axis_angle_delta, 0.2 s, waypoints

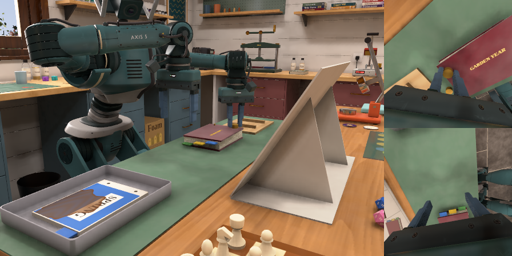R 417 -232 122, 0 1 -100, -100 1 0, 80. L 465 49 52, 0 0 -100, -75 -67 0, 24. Base. Camera 871 -941 291, -49 84 -23, 86 50 1

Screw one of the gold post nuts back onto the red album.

right position: 0.0 0.0 0.0
left rotation: 0.00 0.00 1.00 29.0; gripper: 3.8
base: 0.0 0.0 0.0
